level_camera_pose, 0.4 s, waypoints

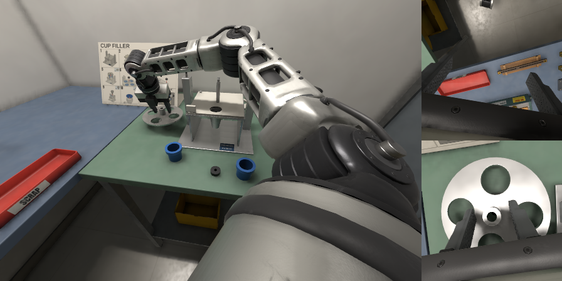R -207 283 542, 1 91 42, 100 0 -2, 50. L -308 -17 -75, 0 100 0, -62 0 -78, 110. Base. Head -51 40. Camera 340, 0 64 77, 100 0 0
R448571386501591542600500498050 L423496231500600500438500422110 B500500500 E500500

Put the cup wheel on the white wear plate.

R448571386501591542600500498001
